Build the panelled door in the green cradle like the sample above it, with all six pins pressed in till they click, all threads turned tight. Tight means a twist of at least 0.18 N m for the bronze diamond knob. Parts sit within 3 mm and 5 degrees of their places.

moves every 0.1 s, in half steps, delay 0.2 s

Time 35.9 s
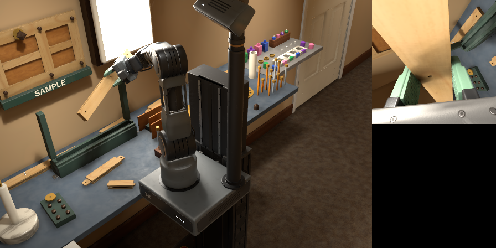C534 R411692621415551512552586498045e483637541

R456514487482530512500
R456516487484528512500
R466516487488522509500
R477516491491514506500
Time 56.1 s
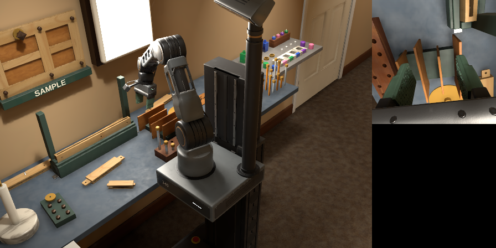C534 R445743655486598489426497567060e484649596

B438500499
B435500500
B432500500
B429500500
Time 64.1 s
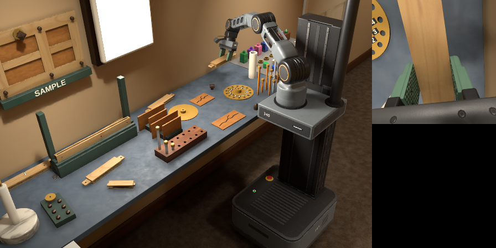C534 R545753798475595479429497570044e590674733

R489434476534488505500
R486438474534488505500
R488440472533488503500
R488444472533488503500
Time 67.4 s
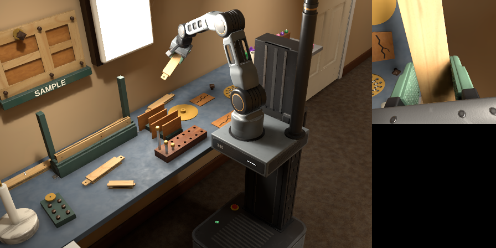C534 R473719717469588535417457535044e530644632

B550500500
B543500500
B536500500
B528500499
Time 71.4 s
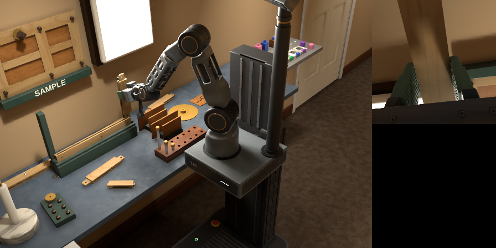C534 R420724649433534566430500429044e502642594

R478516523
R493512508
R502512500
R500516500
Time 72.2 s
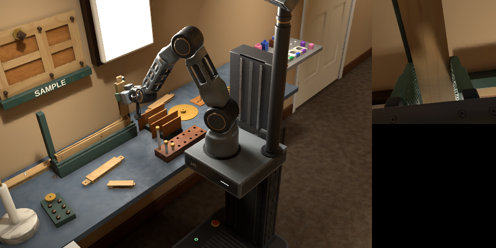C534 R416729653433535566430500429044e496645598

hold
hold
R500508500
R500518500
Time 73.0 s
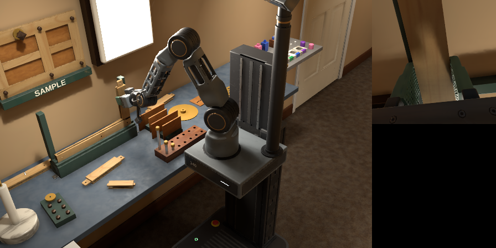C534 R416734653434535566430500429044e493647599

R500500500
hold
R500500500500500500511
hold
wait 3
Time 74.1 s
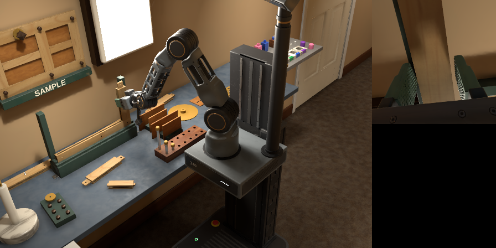C534 R416736653434535566430500429055e491647600

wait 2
R514500487
R527500474498500500500
R538500467494506499500
R547502469487514499500
R550506477480522500500
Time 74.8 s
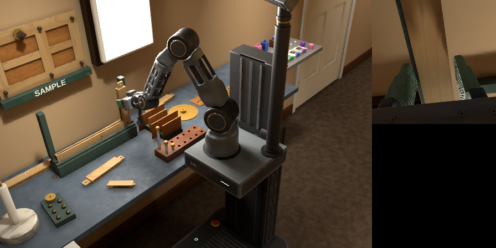C534 R419736650433535566430500429055e493646598

R551508489475528499474
R547512498473528500500
R544512503471528500500
R544512505473530500500
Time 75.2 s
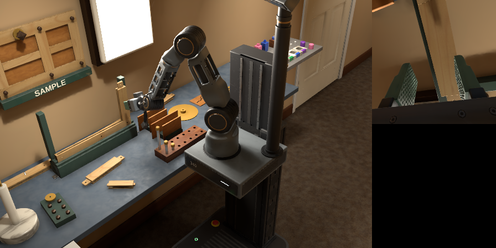C534 R429737645444544570420492441055e499643594

R540514506473530500500
R538514506473528500500
R537514508471528500500
R537514508471530500500
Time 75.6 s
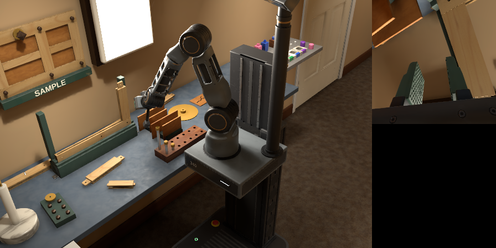C534 R439740646460560569409480465029e505641592

R534516507473530500500
R534516507473528500500
R534514507471528500500
R535514509471528500500
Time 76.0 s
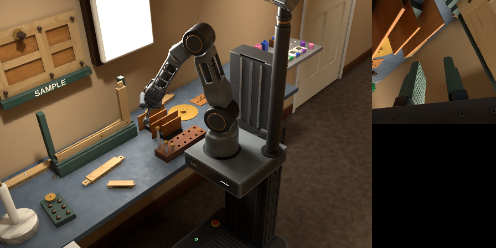C534 R446743647473572564404476487029e507640593

R533516509473528500500
R533516509471528500500
R534514507471528500500
R536514506471528500500
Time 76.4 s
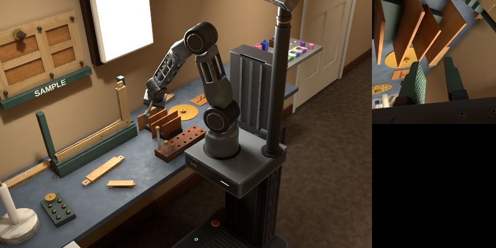C534 R454746649486585551404476515029e509640595

R534516507471528500500
R535516509471528500500
R537516508471528500500
R539514510471528500500
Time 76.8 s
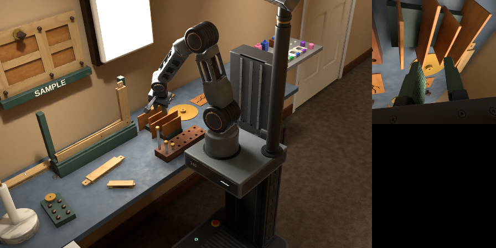C534 R461749651494594533410481539029e509640598

R541514511471528500500
R544514513471526500500
R543516511473526500500
R535516509479520498500
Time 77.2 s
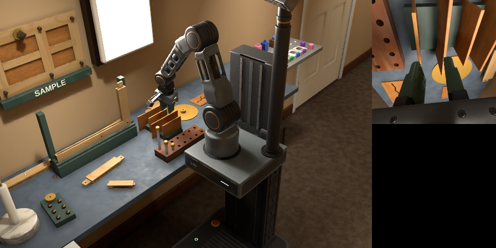C534 R469752653498599516419489557029e509641602

R522514507485514499500
R511508504
R504504501
R500500500500500500500
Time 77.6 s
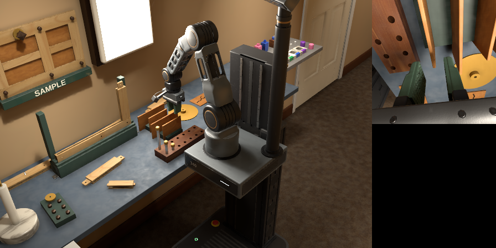C534 R476756655500600499429500570029e509643608

R500500500
hold
R497504497
R484526481500500498500
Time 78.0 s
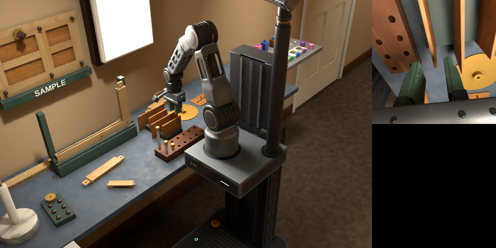C534 R477756655500600499429500570029e509643608

R472550467
R478550474
R492540490
R500532498
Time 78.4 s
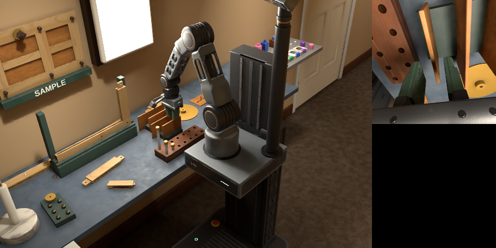C534 R473764650501600499429501570029e504646611

R500530500
R500518500
hold
hold
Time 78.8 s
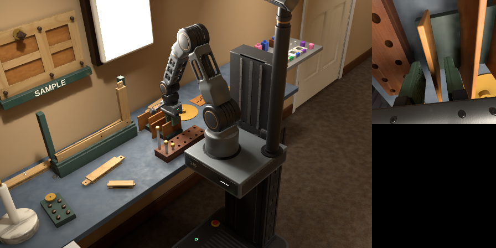C534 R472770650501600499429501570029e501648615

R500500500500500500470
hold
hold
hold
hold
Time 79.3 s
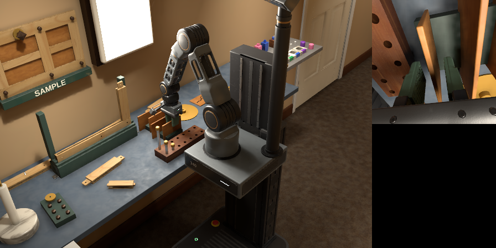C534 R473770650500600499429501570025e501648615

hold
hold
hold
hold
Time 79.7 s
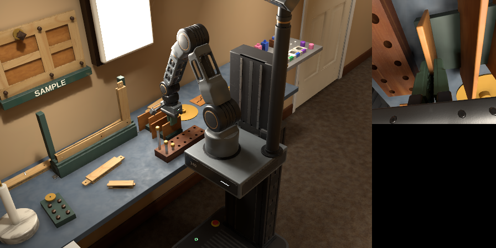C534 R473770650500600499429501570005e501648615

hold
R500484500
R500466500
R500452500500504500500
R500448498500512498500
R499448496501524496500
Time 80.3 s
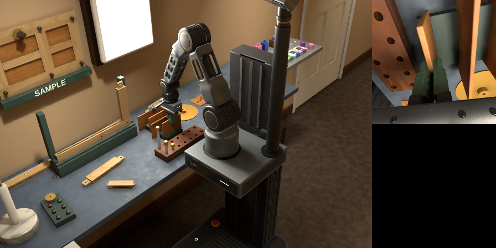C534 R473764650500600499430501571005e504646611

R499448494501532494500
R498450490503536493500
R497454488503538495500
R497456486503540495500
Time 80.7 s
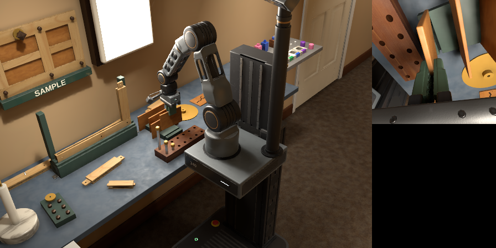C534 R472753649504600500447502584005e509642604

R497458484501538496500
R494460483503538495500
R492464481503538495500
R490466482503538495500
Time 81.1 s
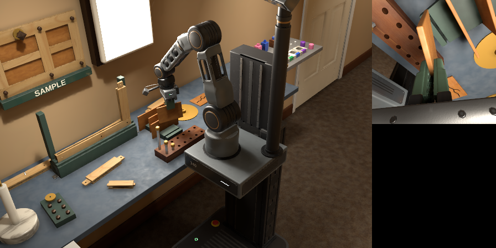C534 R472743646508600501473502596005e513640598

R490468482503540495500
R487468480503540497500
R487470480503538497500
R483472479503538497500
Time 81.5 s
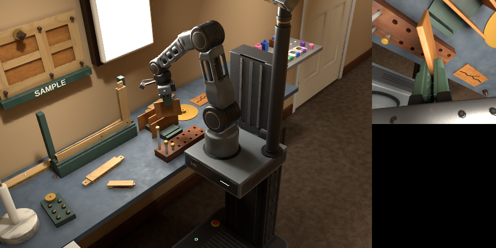C534 R469736642511599501502499600005e515639594

R481476480505538497500
R479476480506538499500
R479478480504538499500
R477480480504540499500
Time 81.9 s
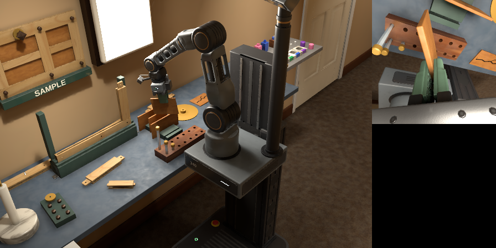C534 R465731637514599501530495595005e516638591

R473484481506540499500
R469486482506538499500
R470488484504538499500
R468490486504540499500
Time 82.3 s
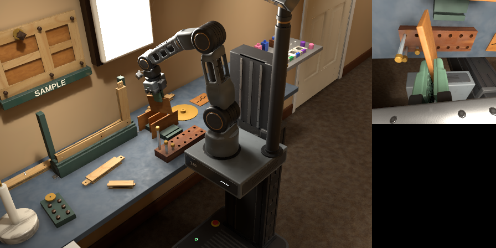C534 R460727633515599501556490583005e515638591

R466492487506540501500
R464494487506538501500
R464496487506538501500
R463500490504538501500
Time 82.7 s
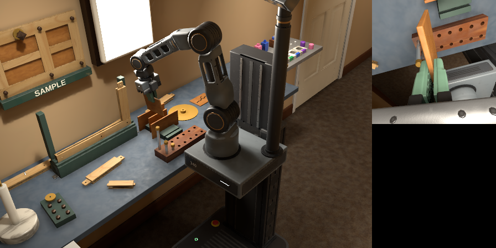C534 R453725631516599501577487563005e511639592

R461500492505538503500
R462502494505538503500
R462504494507538503500
R460506494507540503500
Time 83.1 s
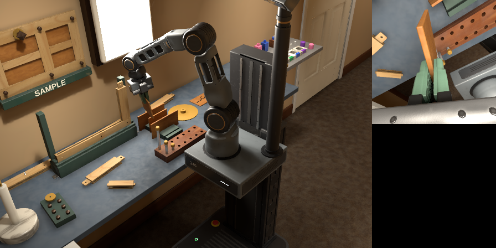C534 R446725629515599501590486541005e507640593

R458506497505540503500
R458506497505538503500
R459508499505538503500
R457510499505538505500
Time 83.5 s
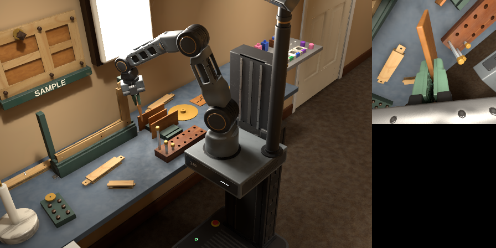C534 R436726628514599501599486509005e500643595

R455512500503538505500
R455512502503538505500
R453514502503540505500
R452516504504538507500
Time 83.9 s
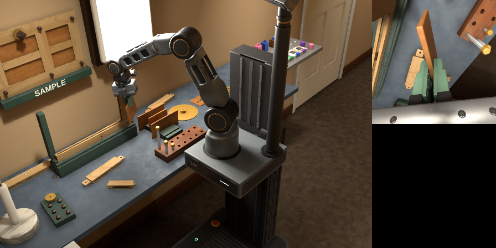C534 R426729628511599501598489481005e493646597

R450518505504538507500
R448520507502538508500
R444524508502538508500
R445528510500536508500
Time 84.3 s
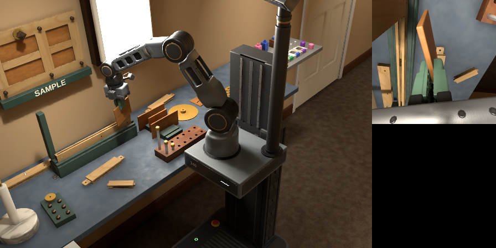C534 R416733629506600500588494453005e485651600

R447532512500536508500
R460532513499528506500
R473526510499518504500
R489514506500510502500
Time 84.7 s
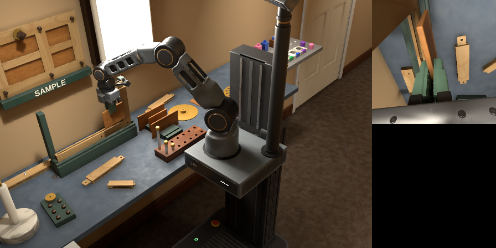C534 R406739631502600500575498434005e479656602

hold
R500500500500500502500
hold
hold
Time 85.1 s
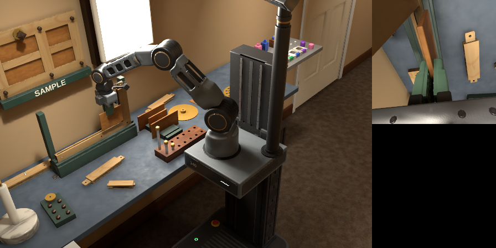C534 R403741632500600500571499429005e476659603

R488506513500500498500
R477512526
R480514523
R493512508502498500500
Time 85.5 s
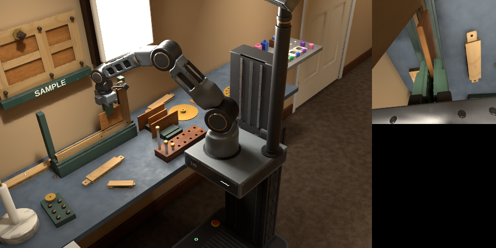C534 R401743635501600499571499430005e474662605

R500512500
R500516500500500500500
R500512500
hold
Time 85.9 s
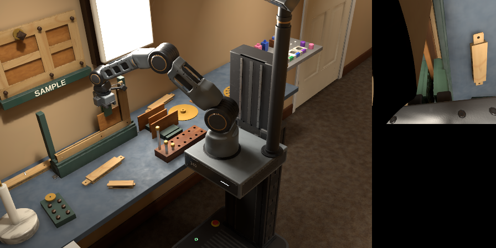C534 R400745636501600500572499430005e472663606

hold
hold
R508500508
R513500514
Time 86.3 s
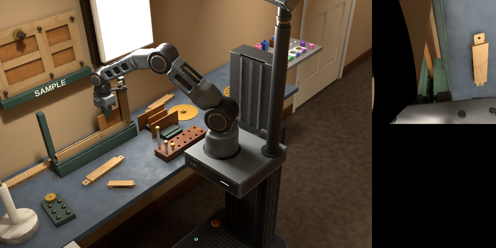C534 R400746636501600500571499430005e472664606

R511504512
R503506503
R500506500
hold
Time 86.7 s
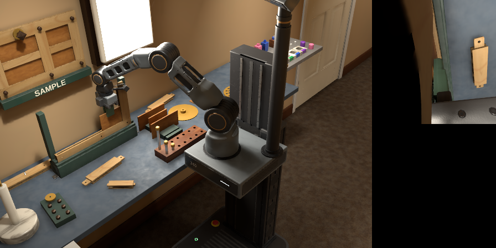C534 R402747638501600500571499430005e473663607

hold
R500500500500500500517
hold
hold
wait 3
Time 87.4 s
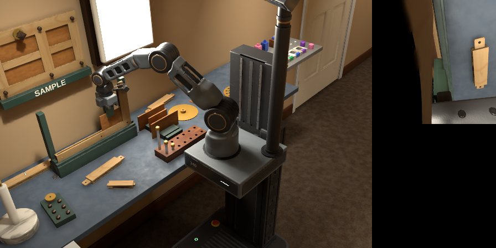C534 R402747638501600500571499430005e473663607

hold
hold
hold
hold
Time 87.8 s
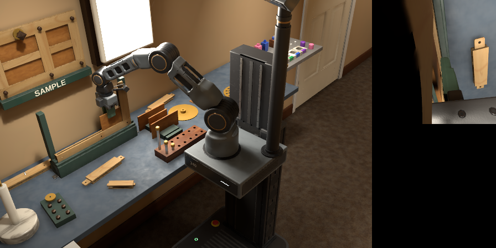C534 R402747638501600500571499430022e473663607

R500498500
R500482500
R502462498
R501440494
R502430483498500500538
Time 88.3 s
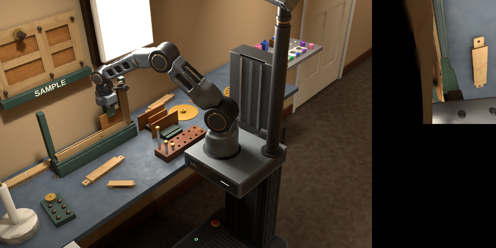C534 R402743638501600500571499430022e474662606

R505446456491498504500
R507474429484496510500
R508514414475496516500
R506550413470496521500
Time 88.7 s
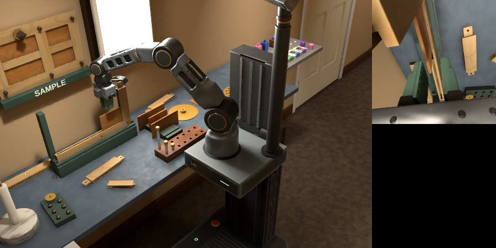C534 R403733629497600494572497431024e479656602

R503572421468494523500
R501580430469494525500
R499588441471494527500
R498594445473494528500
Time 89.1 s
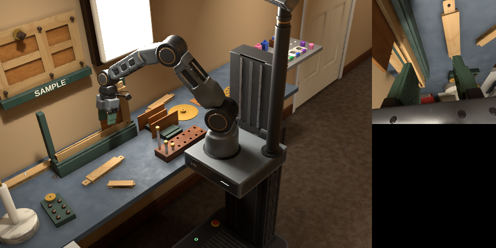C534 R404745612482594472576495435060e481654601

R496600452477496526500
R493598459484496522500
R494582471491498514500
R496558480
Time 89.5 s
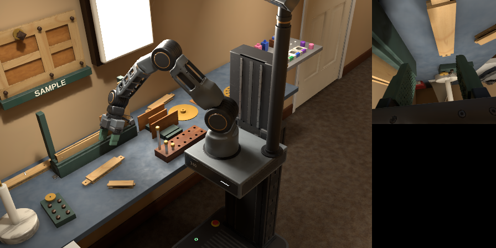C534 R403765601467584456578498438060e473661603

R498528492
hold
hold
R500500500
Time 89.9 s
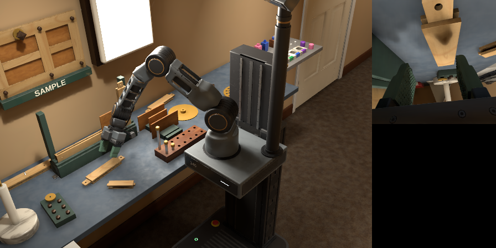C534 R402773599465582455579500438060e469666604

R499504496
R505520476
R509538459
R502540463502500498500
R493534477
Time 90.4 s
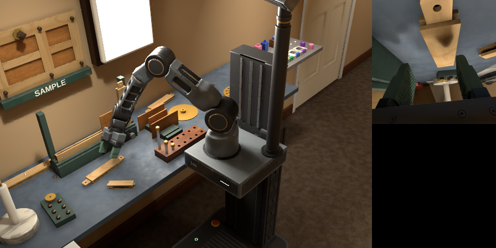C534 R403776596465582455579499438060e468667602

R488530484500500500500
R489526486
R492516492
hold
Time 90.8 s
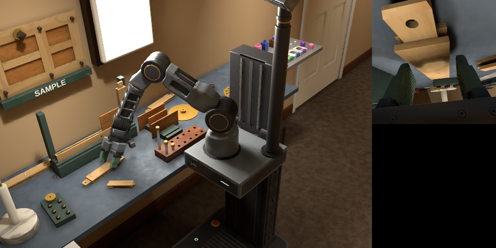C534 R401783590466582455579499438060e463672600

hold
R500498500500500500460
R500500498500500500460
R500500498500500500460
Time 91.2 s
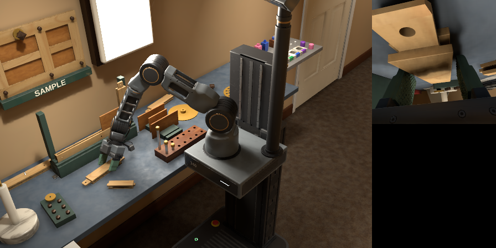C534 R401785590466582455579499438060e463673600

R500500500500500500460
R500500500500500500460
R500500500500500500490
R500500500500500500490
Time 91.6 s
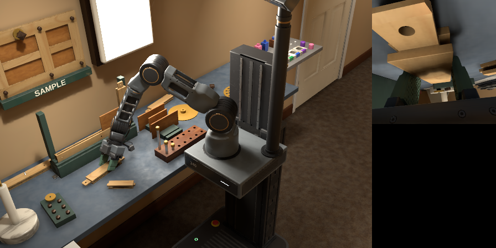C534 R401785590466582455579499438044e463673600

R500500500500500500490
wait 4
R500482500
R500466500
R501454504506496501500
R502454508513490501500
R499456513521484504500
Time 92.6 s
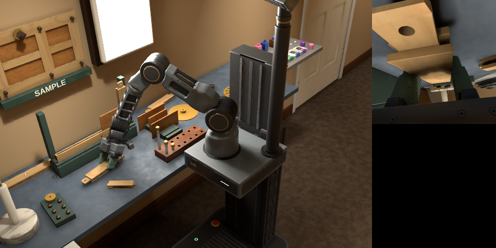C534 R401781590465583455579499438044e465670600

R499458515529480504500
R500462516531478503500
R500466518531478503500
R500468518531478503500
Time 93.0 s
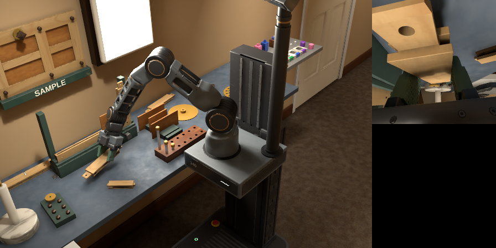C534 R401771592469589467586511450044e471661596

R500468516533478503500
R501470514533480503500
R501470514533480503500
R501470516533478503500
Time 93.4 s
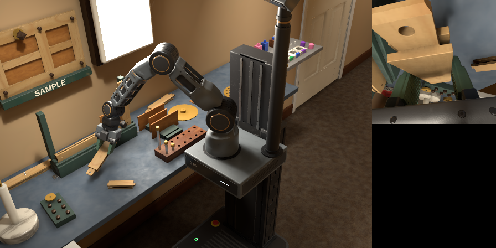C534 R401765596471594481592522466044e474658594

R500470516533478503500
R501470514533478503500
R501470514533478503500
R501470514531480503500
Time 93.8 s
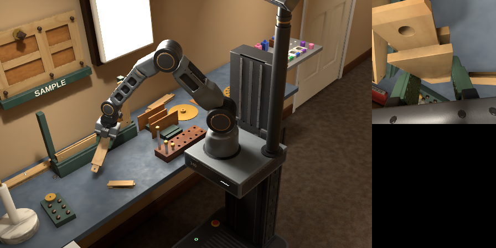C534 R401759599470595500595530488044e478654590

R501468514533480503500
R501468512533478503500
R501468512533478503500
R501468514533480503500
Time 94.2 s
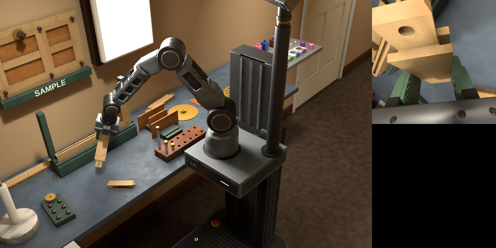C534 R401751603466592520594532513044e483650587

R501466512535480503500
R503466512535478501500
R501464512533478501500
R503464512533480503500
